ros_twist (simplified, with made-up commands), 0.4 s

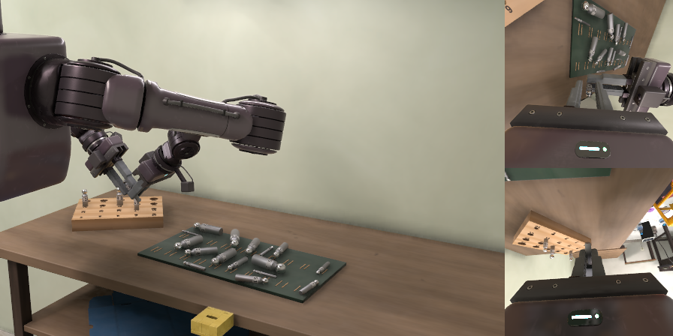R 461 -4 143, 0 70 -71, -100 0 0, 9. L 462 19 156, 0 -71 -71, 1 -71 71, 24. Base. Camera -659 -928 586, 85 45 -25, 47 -88 2

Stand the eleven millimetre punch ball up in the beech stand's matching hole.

right_twist: {linear: {x: 0.001, y: 0.000, z: -0.002}, angular: {x: 0.00, y: 0.00, z: 0.01}}
right_gripper: {position: 0.024}
left_twist: {linear: {x: 0.000, y: 0.000, z: 0.000}, angular: {x: 0.00, y: 0.00, z: 0.00}}
left_gripper: {position: 0.000}
cmd_vel: {linear: {x: 0.000, y: 0.000}, angular: {z: 0.000}}
